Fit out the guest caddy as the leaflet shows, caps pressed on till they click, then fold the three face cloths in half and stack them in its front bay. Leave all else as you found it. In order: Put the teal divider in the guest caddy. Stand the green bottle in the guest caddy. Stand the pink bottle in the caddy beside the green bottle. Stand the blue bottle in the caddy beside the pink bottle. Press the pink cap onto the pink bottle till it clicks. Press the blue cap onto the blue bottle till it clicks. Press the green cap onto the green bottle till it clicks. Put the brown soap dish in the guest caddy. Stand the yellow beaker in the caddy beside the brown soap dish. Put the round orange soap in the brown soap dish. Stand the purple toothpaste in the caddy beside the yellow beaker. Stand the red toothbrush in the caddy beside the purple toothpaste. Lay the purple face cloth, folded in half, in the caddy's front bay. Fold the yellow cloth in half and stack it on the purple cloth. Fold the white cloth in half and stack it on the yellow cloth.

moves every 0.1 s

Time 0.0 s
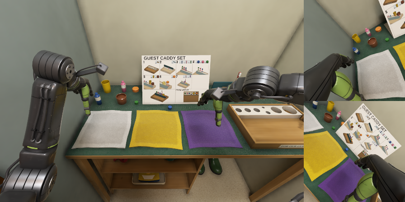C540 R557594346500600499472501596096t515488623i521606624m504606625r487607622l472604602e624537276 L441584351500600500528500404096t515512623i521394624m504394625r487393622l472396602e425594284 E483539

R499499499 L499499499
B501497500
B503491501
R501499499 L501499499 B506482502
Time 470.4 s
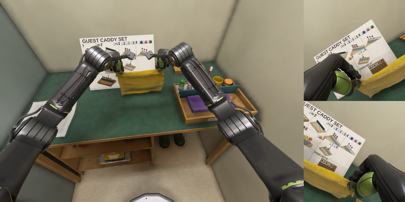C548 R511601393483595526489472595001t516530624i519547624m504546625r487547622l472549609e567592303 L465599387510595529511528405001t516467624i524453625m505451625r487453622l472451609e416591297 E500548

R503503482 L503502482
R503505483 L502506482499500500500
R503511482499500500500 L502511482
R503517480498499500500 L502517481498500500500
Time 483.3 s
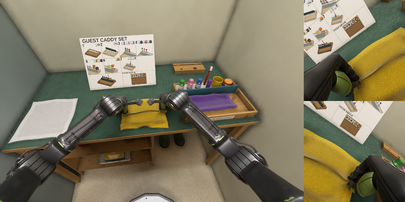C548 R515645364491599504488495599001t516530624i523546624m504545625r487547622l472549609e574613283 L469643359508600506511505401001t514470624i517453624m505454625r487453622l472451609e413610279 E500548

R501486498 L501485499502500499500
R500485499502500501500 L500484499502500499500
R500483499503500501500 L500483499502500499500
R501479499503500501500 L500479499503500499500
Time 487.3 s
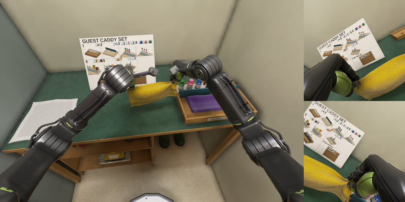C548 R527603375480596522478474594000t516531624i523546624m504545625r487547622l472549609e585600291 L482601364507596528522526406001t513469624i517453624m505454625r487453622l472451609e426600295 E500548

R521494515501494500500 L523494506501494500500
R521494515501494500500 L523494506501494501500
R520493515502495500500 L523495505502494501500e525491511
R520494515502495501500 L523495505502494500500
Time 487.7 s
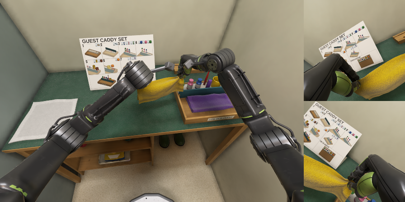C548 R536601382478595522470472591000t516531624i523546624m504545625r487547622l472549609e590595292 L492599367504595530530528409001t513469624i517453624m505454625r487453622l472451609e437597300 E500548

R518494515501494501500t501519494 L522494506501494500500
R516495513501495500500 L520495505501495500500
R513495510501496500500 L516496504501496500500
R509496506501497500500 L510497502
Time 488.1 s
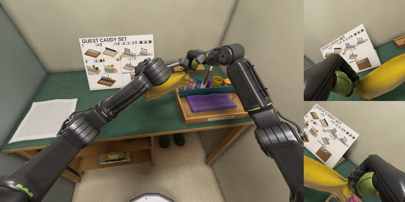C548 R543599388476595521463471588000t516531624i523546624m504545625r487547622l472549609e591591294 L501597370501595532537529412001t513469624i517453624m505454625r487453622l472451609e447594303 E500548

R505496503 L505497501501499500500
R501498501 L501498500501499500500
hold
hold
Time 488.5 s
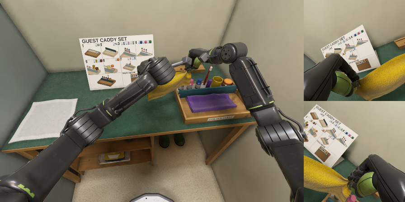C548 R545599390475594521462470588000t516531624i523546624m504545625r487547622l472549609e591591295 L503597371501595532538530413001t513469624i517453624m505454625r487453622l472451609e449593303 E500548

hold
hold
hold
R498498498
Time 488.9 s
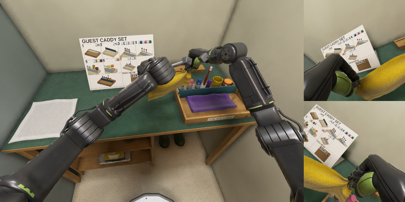C548 R545599390475594521462470588000t516531624i523546624m504545625r487547622l472549609e591591295 L503597371501595532538530413001t513469624i517453624m505454625r487453622l472451609e449593303 E500548

L498499499
R498499499
R498499499
hold
hold
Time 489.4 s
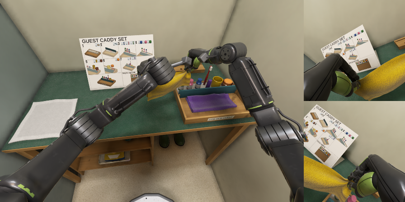C548 R545599390475595521462470588000t516531624i523546624m504545625r487547622l472549609e591591295 L502597371501595532538530412001t513469624i517453624m505454625r487453622l472451609e449593303 E500548

hold
hold
B500500499
B502497490
B507492474
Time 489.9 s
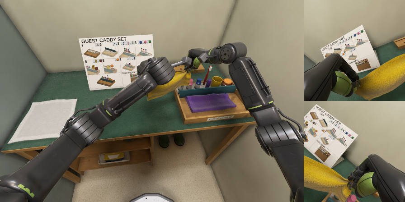C548 R545598390476595521462470588000t516531624i523546624m504545625r487547622l472549609e592591295 L503597371501595533538530413001t513469624i517453624m505454625r487453622l472451609e450593303 E500548

L501499499 B511486457
B513482444
B515479437
B515479437
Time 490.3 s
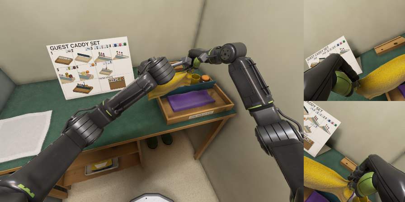C548 R545599390476595521462470588000t515531624i523546624m504545625r487547622l472549609e591591294 L503597371501595532538529412001t513469624i517453624m505454625r487453622l472451609e449593303 E500548

L500497497500500500500 B513482443
B510486455
B507491472
B503497489
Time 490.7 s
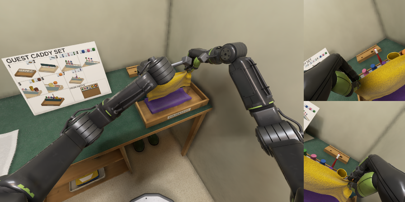C548 R544599389475594521462470588000t515531624i523546624m504545625r487547622l472549609e590591294 L502597370501595532538530412001t514469624i517453624m505454625r487453622l472451609e448593303 E500548

hold
R497498499500500499500
hold
hold
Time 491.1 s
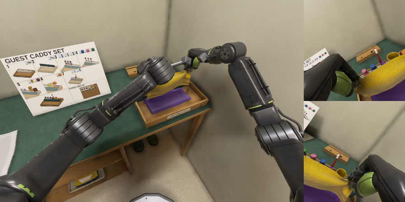C548 R545598389476595521462470588000t515531624i523546624m504545625r487547622l472549609e592591295 L502597371501595532538529412001t514469624i517453624m505454625r487453622l472451609e449593303 E500548

hold
hold
L498499499
hold
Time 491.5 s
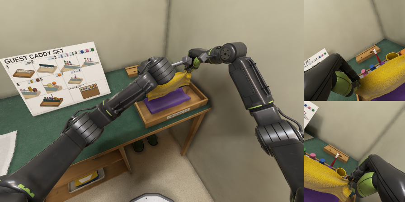C548 R545599390476595521462470588000t515531624i523546624m504545625r487547622l472549609e591591295 L502597371501595532538529412001t514469624i517453624m505454625r487453622l472451609e449593303 E500548

hold
hold
hold
hold
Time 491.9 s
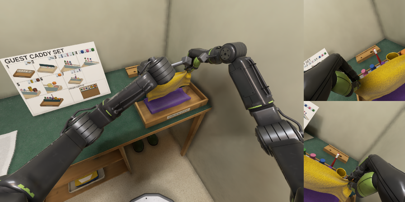C548 R545599390476595521462470588000t515531624i523546624m504545625r487547622l472549609e591591295 L502597371501595532538529412001t514469624i517453624m505454625r487453622l472451609e449593303 E500548

hold
hold
hold
hold
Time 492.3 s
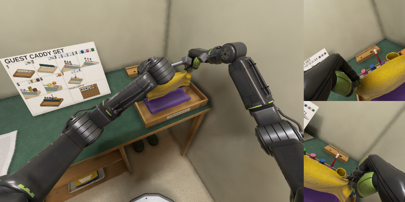C548 R545599390476595521462470588000t515531624i523546624m504545625r487547622l472549609e591591295 L502597371501595532538529412001t514469624i517453624m505454625r487453622l472451609e449593303 E500548

hold
R499499501 L498499501
R497500504 L497499503
R495502508 L496499507
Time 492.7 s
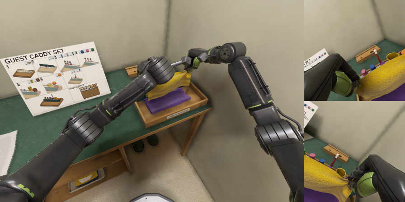C548 R544599391476595521462470588000t515531624i523546624m504545625r487547622l472549609e590590295 L502597372501595532538529412001t514469624i517453624m505454625r487453622l472451609e449593303 E500548

R494504511 L495499511
R493505514 L493499514
R492505516500499500500 L493499515
R493505516 L493500515500499499500
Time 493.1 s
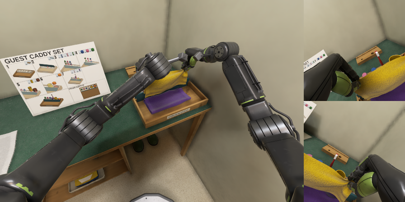C548 R542602397475595521461471588000t515531624i523546624m504545625r487547622l472549609e585588299 L500597378501595532538529412001t514469624i517453624m505454625r487453622l472451609e449591304 E500548

R493505514 L494500513
R495506510 L495502509
R497506505 L497504504
R498506501 L498506501
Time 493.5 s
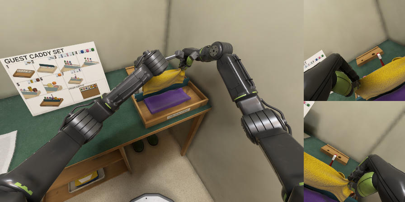C548 R540605402475595521461471587000t515531624i523546624m504545625r487547622l472549609e581587301 L498599382501595532539529413001t514469624i517453624m505454625r487453622l472451609e449590304 E500548

R499508500 L499507500
R499509499 L499509499
R499509499 L499509499
R499508499 L498509499
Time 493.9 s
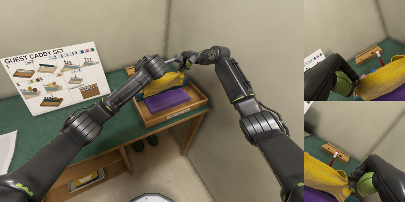C548 R540609402475595521461471587000t515531624i523546624m504545625r487547622l472549609e581588301 L498603382501595532539529413001t514469624i517453624m505454625r487453622l472451609e448592304 E500548

R499508499 L498509499
R499509498 L499509499
R499509498 L499509499
R499509499 L499509498
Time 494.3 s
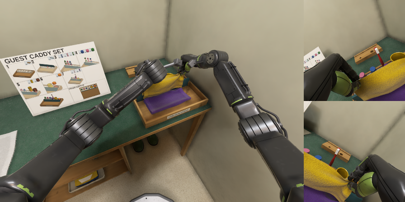C548 R540613402475595521461471587000t515531624i523546624m504545625r487547622l472549609e580590300 L498607383501595532539529413001t514469624i517453624m505454625r487453622l472451609e448594302 E500548

R499508499 L499509498
R499508499 L499509499
R499508499 L499508499e498501500
R499507499 L499507499
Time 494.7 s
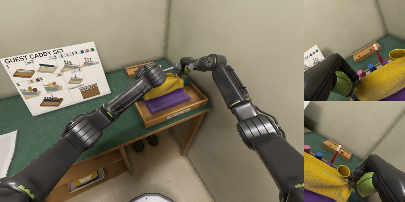C548 R540617402475595521461471587000t515531624i523546624m504545625r487547622l472549609e579591300 L498611382501595532539529413001t514469624i517453624m505454625r487453622l472451609e447596301 E500548

R499505498 L499505499
hold
hold
hold
hold
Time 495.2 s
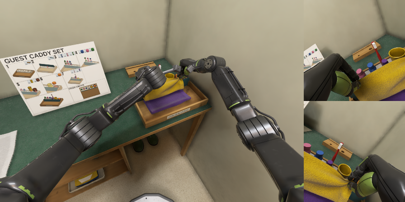C548 R540619402475595521461471587000t515531624i523546624m504545625r487547622l472549609e579592299 L498613382501595532539529413001t514469624i517453624m505454625r487453622l472451609e447596301 E500548

hold
hold
R500498499
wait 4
R499501498 L500501498
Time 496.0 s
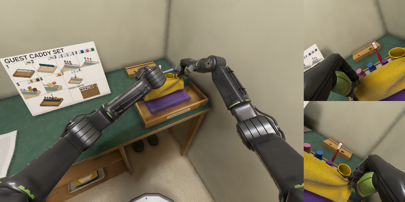C548 R540619402475595521461471587000t515531624i523546624m504545625r487547622l472549609e579592299 L498613382501595532539529413001t514469624i517453624m505454625r487453622l472451609e447596301 E500548

R499503497 L500503498
R500504495 L501504496
R501504494 L502504494501500501500
R502504491 L503504490
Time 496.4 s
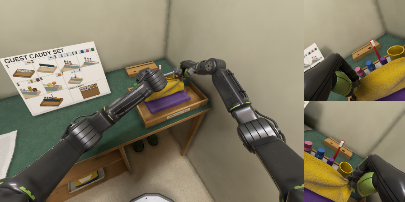C548 R541621400475595521461471587000t515531624i523546624m504545625r487547622l472549609e580593298 L499615381501595533539530413001t514469624i517453624m505454625r487453622l472451609e447597300 E500548

R503503488 L504503487
R504502487501499500500 L504503486501500500500
R504502487 L504503487
R503503488501500500500 L504504488
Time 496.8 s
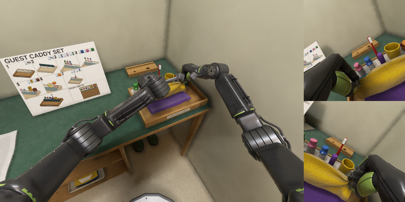C548 R543623396475594522461470587000t515531624i523546624m504545625r487547622l472549609e584597294 L501617376500594534539531413001t514469624i517453624m505454625r487453622l472451609e447600298 E500548

R504504489 L504506487501500501500
R503507489501500501500 L504509487
R504508488502500501500 L504511487501500501500
R504510488 L504512487502500500500
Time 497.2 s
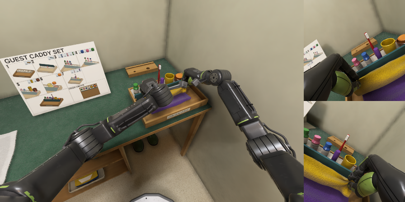C548 R545626391475594524461468586000t515532624i523546624m504545625r487547622l472549609e587601289 L503621370499594535538533414001t514469624i517453624m505454625r487453622l472451609e448604296 E500548

R503509488501500501500 L504512487502500500500
R503509488502500501500 L503512487502500501500
R503509488 L504512487e500505495
R503509489502500500500 L504512487501500501500
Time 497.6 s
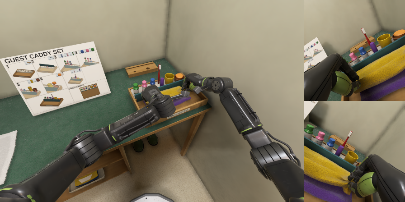C548 R546631387474593526462465586000t515532624i523546624m504545625r487547622l472549609e590605284 L505627365498593537538535414001t514469624i517453624m505454625r487453622l472451609e447607293 E500548

R503509489 L504512487
R504509489501500501500 L504512487502500500500
R503507489501500501500 L503511488
R502506492 L502507492501500501500
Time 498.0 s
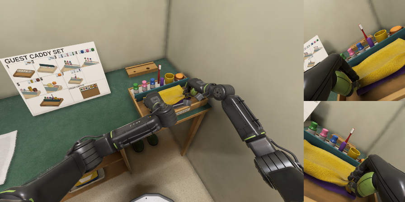C548 R548634383473592527462464585000t515532624i523546624m504545625r487547622l472549609e592608279 L507632361498592539538537415001t514469624i517453624m505454625r487453622l472451609e448610290 E500548

R501503495501500500500 L501504494
hold
hold
hold
hold
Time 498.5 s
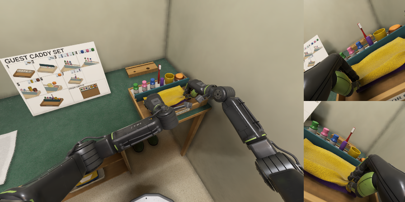C548 R548636382473592528462463585000t515532624i523546624m504545625r487547622l472549609e593608277 L507633360497592539538537415001t514469624i517453624m505454625r487453622l472451609e448611289 E500548

R499499498 L499501500
R500499497 L499502501
R501500496 L499503502501500499500
R501500496 L499503502
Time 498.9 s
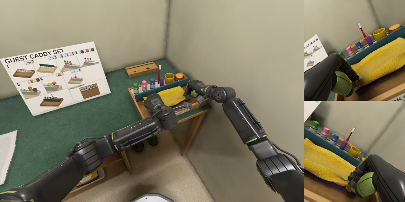C548 R549636381473592528462463585000t515532624i523546624m504545625r487547622l472549609e593608277 L507634361498592540538538415001t514469624i517453624m505454625r487453622l472451609e448611289 E500548

R500501497 L498504502
R499500497 L499503502
hold
R499499498501500500500
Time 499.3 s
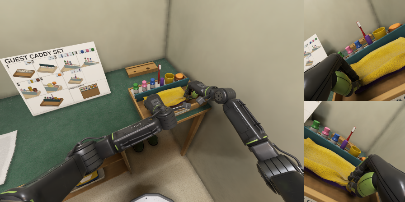C548 R549636380473592528462463585000t515532624i523546624m504545625r487547622l472549609e594609276 L507636362498592540538538415001t514469624i517453624m505454625r487453622l472451609e448611288 E500548

L499499499
hold
hold
R499498500
Rt502516495i497493497m500498498r500502500l500502500 Lt503482494i502510496m500503498r500498500l500498501
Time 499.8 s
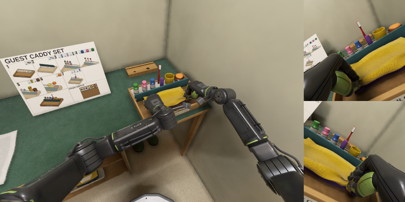C548 R549636380473592529462462585000t515532624i523546624m504545625r487547622l472549609e594609276 L507636362498592540538538415001t514469624i517453624m504454625r487453622l472451609e448611288 E500548

Rt501507498i498503500m499509500r500510501l499506500 Lt502491498i503499500m499493501r500492500l498492501
Rt500497500i499516502m500515501r500519501l499517501 Lt501502499i503484501m499483500r499483501l499482501
Rt500492501i500521501m500517501r499523502l499519500 Lt501507500i502483500m500481501r500481501l500481500
Rt501490501i499521500m500511499r500514500l501515500 Lt500510501i502479500m501486499r501489500
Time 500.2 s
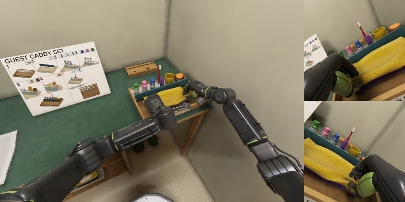C548 R549636380473592528462462585019t515528624i522562626m504561626r487567623l471566610e594609276 L507636362498592540538538415019t515472624i521439625m504437626r487435622l471433610e448611288 E500548

Rt500494500i499513499m500511499r501506499l500508499 Lt500507501i501488500m500491499r501492499l501493499
Rt500498500i499504500m500507500l501504499 Lt500502500i500495500m500496499
Lr500497500
Li500501500
hold
